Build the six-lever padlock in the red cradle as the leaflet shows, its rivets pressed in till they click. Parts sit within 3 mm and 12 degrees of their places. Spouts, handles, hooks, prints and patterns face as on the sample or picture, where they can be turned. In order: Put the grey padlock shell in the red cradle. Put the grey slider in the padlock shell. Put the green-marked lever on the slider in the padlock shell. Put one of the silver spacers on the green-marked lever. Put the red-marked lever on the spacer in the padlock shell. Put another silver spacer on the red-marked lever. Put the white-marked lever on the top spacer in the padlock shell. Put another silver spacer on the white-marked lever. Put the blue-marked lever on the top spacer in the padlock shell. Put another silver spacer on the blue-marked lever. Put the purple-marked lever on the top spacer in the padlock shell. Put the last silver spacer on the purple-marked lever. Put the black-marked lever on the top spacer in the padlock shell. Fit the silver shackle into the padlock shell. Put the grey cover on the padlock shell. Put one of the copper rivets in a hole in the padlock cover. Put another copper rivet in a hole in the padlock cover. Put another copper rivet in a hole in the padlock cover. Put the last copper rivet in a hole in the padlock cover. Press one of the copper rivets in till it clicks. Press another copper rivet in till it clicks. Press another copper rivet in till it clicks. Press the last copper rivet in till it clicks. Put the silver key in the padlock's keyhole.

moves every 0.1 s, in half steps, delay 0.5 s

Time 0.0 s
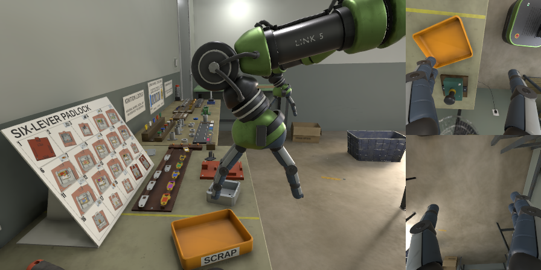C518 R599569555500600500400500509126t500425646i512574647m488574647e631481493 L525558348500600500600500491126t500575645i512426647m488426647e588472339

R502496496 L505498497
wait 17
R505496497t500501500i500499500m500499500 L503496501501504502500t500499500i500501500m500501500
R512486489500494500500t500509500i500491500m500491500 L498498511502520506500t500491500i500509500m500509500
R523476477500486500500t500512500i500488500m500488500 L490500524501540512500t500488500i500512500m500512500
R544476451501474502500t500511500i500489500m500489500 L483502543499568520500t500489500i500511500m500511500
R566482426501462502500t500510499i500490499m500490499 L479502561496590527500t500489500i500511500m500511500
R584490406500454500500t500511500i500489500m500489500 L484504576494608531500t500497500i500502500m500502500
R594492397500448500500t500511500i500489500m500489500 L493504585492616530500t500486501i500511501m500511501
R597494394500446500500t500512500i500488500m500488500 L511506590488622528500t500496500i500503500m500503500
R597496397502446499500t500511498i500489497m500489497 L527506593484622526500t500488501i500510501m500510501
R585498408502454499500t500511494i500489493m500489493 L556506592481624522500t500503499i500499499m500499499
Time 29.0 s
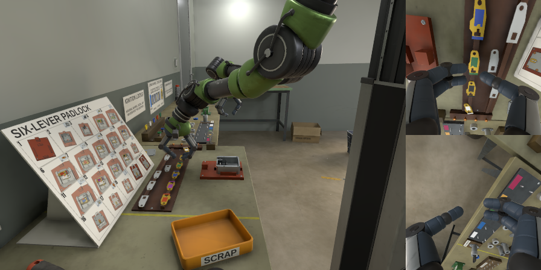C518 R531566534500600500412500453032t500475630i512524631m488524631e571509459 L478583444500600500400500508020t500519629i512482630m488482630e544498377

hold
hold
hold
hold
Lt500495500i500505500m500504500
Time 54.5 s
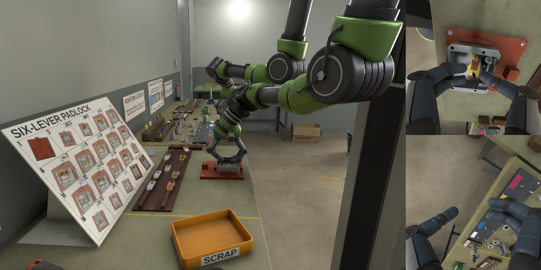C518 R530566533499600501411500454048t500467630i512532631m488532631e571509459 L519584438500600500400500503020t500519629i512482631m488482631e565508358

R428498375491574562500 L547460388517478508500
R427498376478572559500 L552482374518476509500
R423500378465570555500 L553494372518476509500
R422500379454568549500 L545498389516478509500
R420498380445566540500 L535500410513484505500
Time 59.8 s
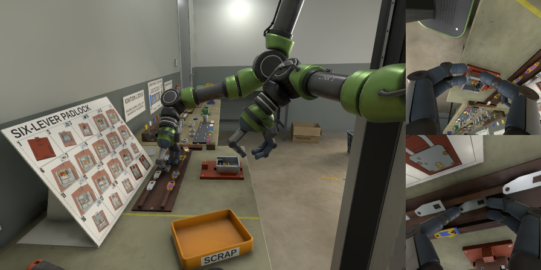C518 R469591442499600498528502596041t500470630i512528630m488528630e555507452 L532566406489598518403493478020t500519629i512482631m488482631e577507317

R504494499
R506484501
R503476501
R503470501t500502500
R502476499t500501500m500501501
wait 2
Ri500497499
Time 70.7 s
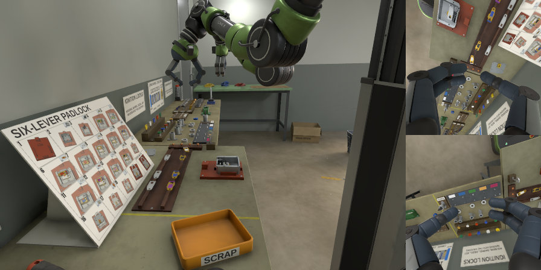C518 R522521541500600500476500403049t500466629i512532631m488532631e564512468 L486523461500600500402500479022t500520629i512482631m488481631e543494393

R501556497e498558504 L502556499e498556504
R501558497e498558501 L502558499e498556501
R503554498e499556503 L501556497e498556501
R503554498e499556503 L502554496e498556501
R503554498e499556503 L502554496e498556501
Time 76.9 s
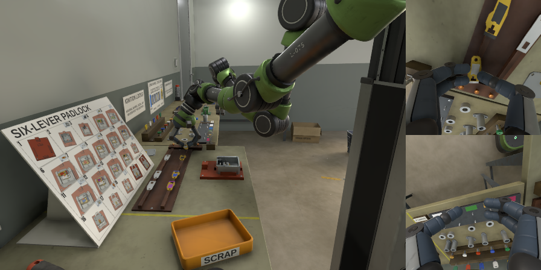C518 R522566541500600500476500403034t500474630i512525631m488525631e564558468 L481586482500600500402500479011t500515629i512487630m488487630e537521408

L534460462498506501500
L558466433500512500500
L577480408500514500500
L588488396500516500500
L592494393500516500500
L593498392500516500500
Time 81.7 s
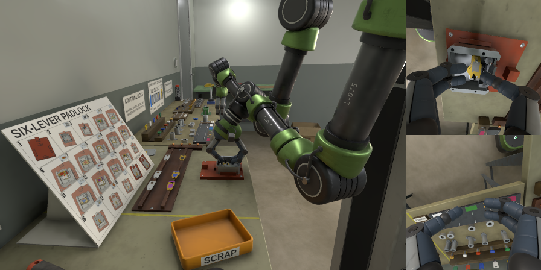C518 R522566541500600500476500403034t500474630i512525631m488525631e564558468 L520584437500600500400500503022t500520629i512481631m488481631e564558360

L396488448501502504500
L383494440501502504500
L377496437501502504500
L374498436502502506500
L374498436500504507500
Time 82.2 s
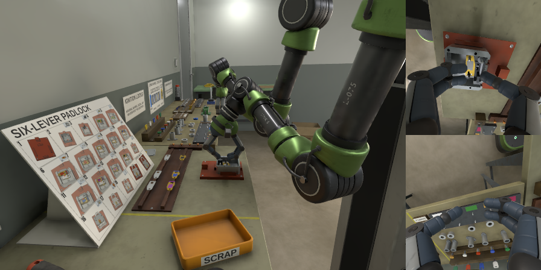C518 R522566541500600500476500403034t500474630i512525631m488525631e564558468 L516580435500600500400500503021t500520629i512482631m488482631e563558361

L374498436
L375498435499504506500
L375500435500502507500
L379504437
L402514449502502506500
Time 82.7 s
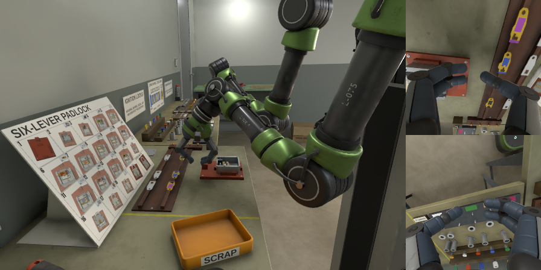C518 R522566541500600500476500403034t500474630i512525631m488525631e564558468 L492579424497600500400497505021t500520629i512482631m488482631e558558359

L431522463
L464522479
hold
hold
L501500497
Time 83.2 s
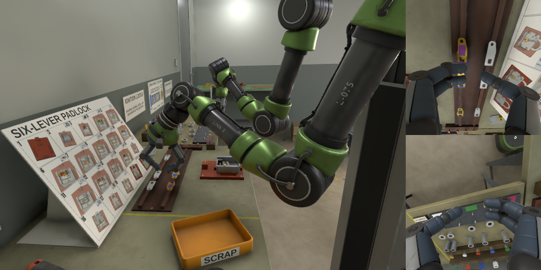C518 R522566541500600500476500403034t500474630i512525631m488525631e564558468 L468580412494600500400494506021t500520629i512482631m488482631e550556358

hold
hold
L501512497
L501526497500502500500
L501534497
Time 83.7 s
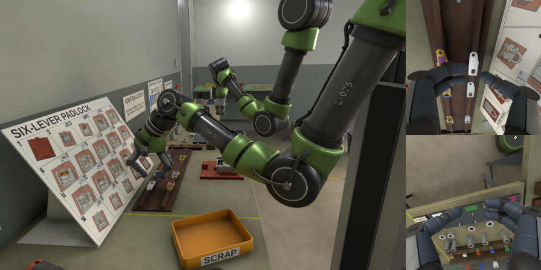C518 R522566541500600500476500403034t500474630i512525631m488525631e564558468 L461583409493600501401493507021t500520629i512482631m488482631e548556358

L501530497
L501522497
L502514499
L502508499
hold
hold
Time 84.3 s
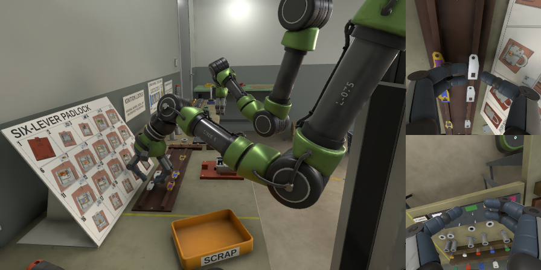C518 R522566541500600500476500403034t500474630i512525631m488525631e564558468 L461587409493600501401493508021t500520629i512482631m488482631e548556357

hold
Lt500496500i500504500m500505500
Lt500495500i500505500
Li500505500m500505500
Lt500495500i500505500m500505500
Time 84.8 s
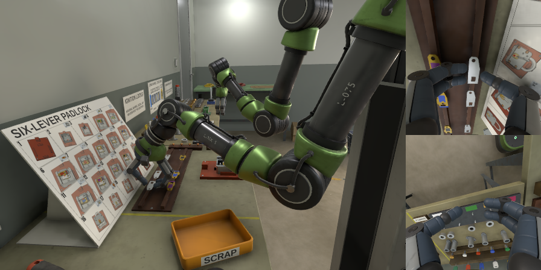C518 R522566541500600500476500403034t500474630i512525631m488525631e564558468 L461589409493600501401493508021t500520629i512482631m488482631e549556357

Lt500495500i500504500
Lt500499499i500501499m500502499
Lt500498498i500501499m500502498
L502494496
L502488496t500496498i500503499m500503499
L503478498
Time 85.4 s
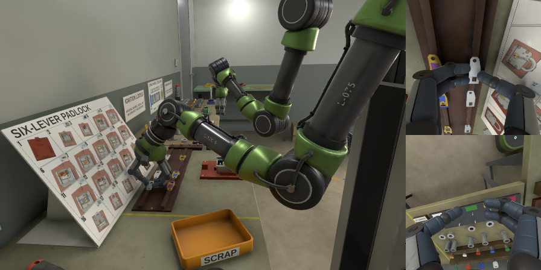C518 R522566541500600500476500403034t500474630i512525631m488525631e564558468 L461589409493600501401493508009t500514629i512488631m488488631e549556357

L502474499
L502478499
hold
hold
hold
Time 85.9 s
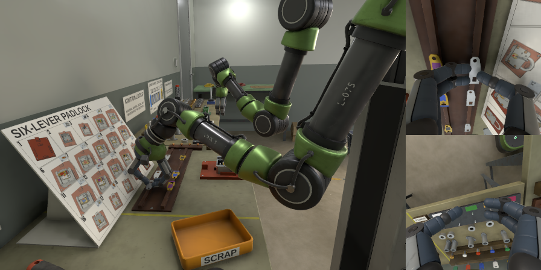C518 R522566541500600500476500403034t500474630i512525631m488525631e564558468 L461588409493600501401493508009t500514629i512488630m488488630e549556357

hold
L508478502
L520462508
L553458524499500498500
L589468541499500496500
L618482555
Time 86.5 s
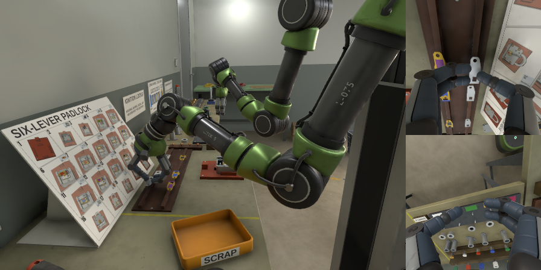C518 R522566541500600500476500403034t500474630i512525631m488525631e564558468 L461585409493600501401493508008t500514629i512488631m488488631e548556357

L631490560499500496500
L637496561499500496500
L637498561500500493500
L636500560
L634500561
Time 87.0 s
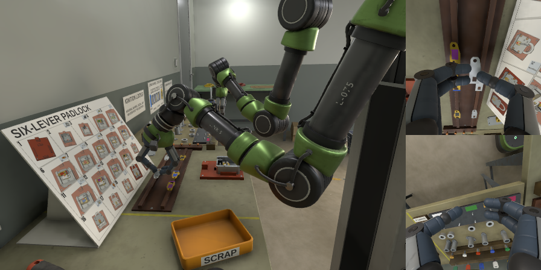C518 R522566541500600500476500403034t500474630i512525631m488525631e564558468 L469580413494600500401494508008t500514629i512488631m488488631e550556358

L635500562499500496500
L631500560501500494500
L613504551
L589508538499500496500
L555508523
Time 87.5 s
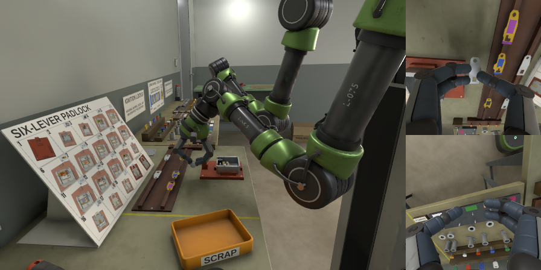C518 R522566541500600500476500403034t500474630i512525631m488525631e564558468 L495579425497600500400497508008t500514629i512488631m488488631e558558358

L530504511
hold
hold
L502498499502500499500
hold
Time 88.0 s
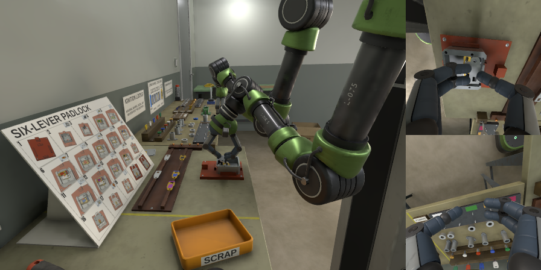C518 R522566541500600500476500403034t500474630i512525631m488525631e564558468 L517580436499600500400499508008t500514629i512488631m488488631e563558360

L501498497
L501500497
L501506497
L502510499
L503512498
L503512498
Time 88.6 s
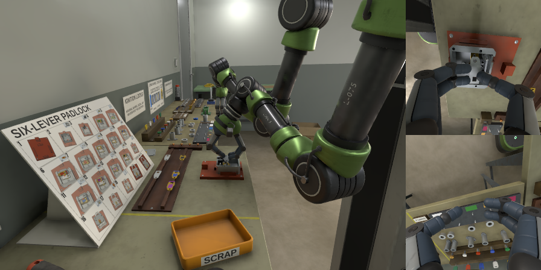C518 R522566541500600500476500403034t500474630i512525631m488525631e564558468 L519580437500600500400500508008t500514629i512488631m488488631e564558361

L503514498
L502518499
hold
L501508497
hold
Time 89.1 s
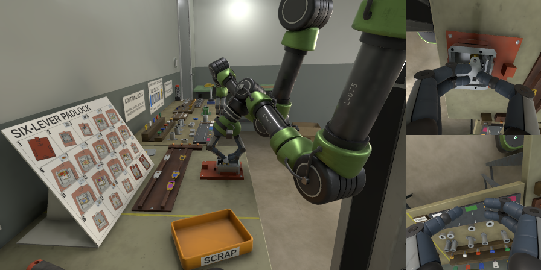C518 R522566541500600500476500403034t500474630i512525631m488525631e564558468 L519582437500600500400500508008t500514629i512488631m488488631e564558360

hold
hold
hold
Lt500498499i500501499m500501499
Lt500503500i500497500m500496500
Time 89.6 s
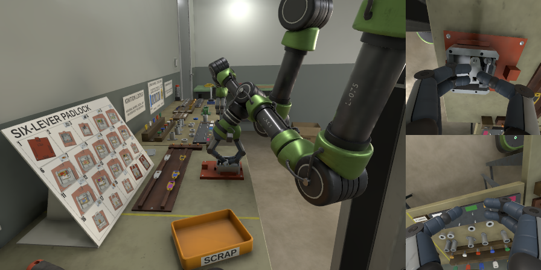C518 R522566541500600500476500403034t500474630i512525631m488525631e564558468 L519584437500600500400500508008t500514629i512488631m488488631e564558359

Lt500505501i500494500m500494500
Lt500506501i500493500m500493500
Li500495500
Lt500502500m500498500
hold
hold
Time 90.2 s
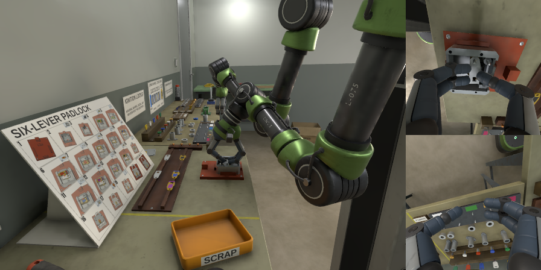C518 R522566541500600500476500403034t500474630i512525631m488525631e564558468 L519585437500600500400500508010t500515629i512487630m488487630e564559359

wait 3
L502486499
L498476497
L475468493
L448470485
L414478477
L386486469
L369494464
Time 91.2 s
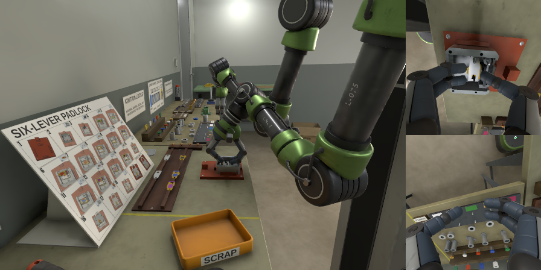C518 R522566541500600500476500403034t500474630i512525631m488525631e564558468 L519584437500600500400500508021t500520630i512481631m488482631e564558359

L363498463
L363500463
L369502464
L394514469
L424524477
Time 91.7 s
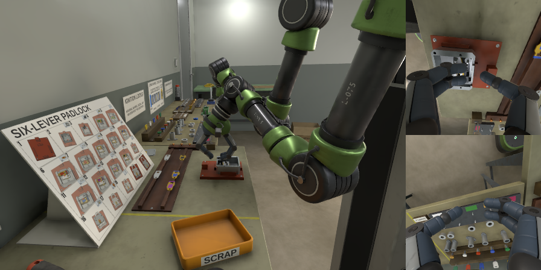C518 R522566541500600500476500403034t500474630i512525631m488525631e564558468 L508579434500600500400500508021t500520630i512481631m488482631e561558361

L458522485
hold
hold
hold
hold
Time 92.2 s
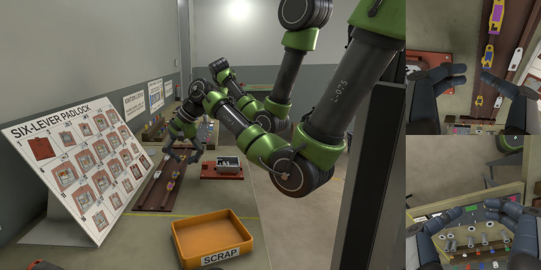C518 R522566541500600500476500403034t500474630i512525631m488525631e564558468 L482580428501600500400501508021t500520630i512481631m488482631e551555364

L501512497
L502524496
L502532496
L502530496
L501522497
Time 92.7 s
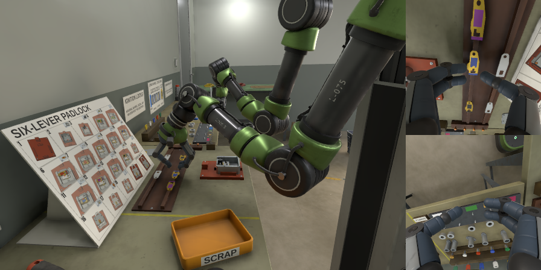C518 R522566541500600500476500403034t500474630i512525631m488525631e564558468 L477583426500600500400500508021t500520630i512481631m488482631e549555364

L502514499
L502508499
hold
hold
hold
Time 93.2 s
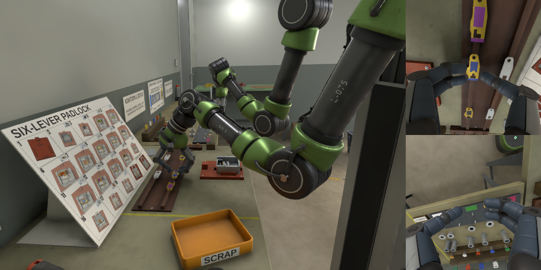C518 R522566541500600500476500403034t500474630i512525631m488525631e564558468 L477588426500600500400500508021t500520630i512481631m488482631e550555363

Lt500496500i500503500m500503500
Lt500495500i500505500m500505500
Lt500495500i500505500
Lt500495500i500505500m500505500
Lt500496500i500505500m500505500
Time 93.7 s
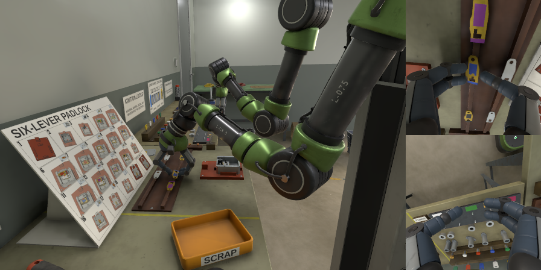C518 R522566541500600500476500403034t500474630i512525631m488525631e564558468 L477589426500600500400500508021t500520630i512481631m488482631e551556363

Lt500498499i500501499m500501499
Lt500498498i500502499m500502499
hold
Lt500497498i500503499m500503499
Lt500498499
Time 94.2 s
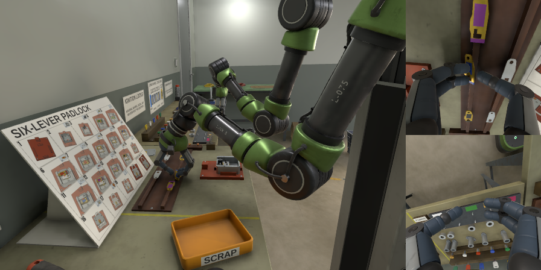C518 R522566541500600500476500403034t500474630i512525631m488525631e564558468 L477589426500600500400500508010t500514630i512486631m488487631e551556363

Lt500498500
hold
hold
L501496497t500499500
L501488497t500502502i500500502m500499502
L502480499m500499502
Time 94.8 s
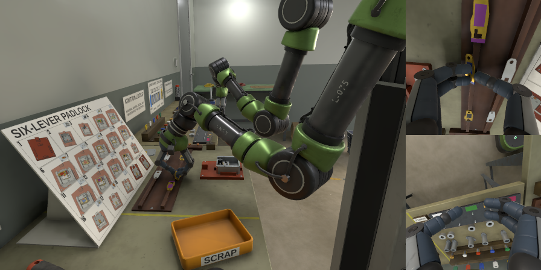C518 R522566541500600500476500403034t500474630i512525631m488525631e564558468 L477589426500600500400500508003t500510627i512489630m488489630e551556363

L502474499
L503478498
hold
hold
hold
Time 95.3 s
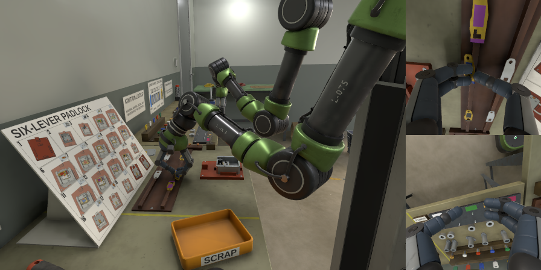C518 R522566541500600500476500403034t500474630i512525631m488525631e564558468 L477588426500600500400500508002t500509628i512490630m488490630e550556363

hold
L502486499506490505500t500503500i500497500m500497500
L503478498513476513500t500512500i500488500m500489500
L505474497524448520500t500520500i500481500m500481500
L508478494534424525500t500519500i500480500m500481500
L510484493546406524500t500513500
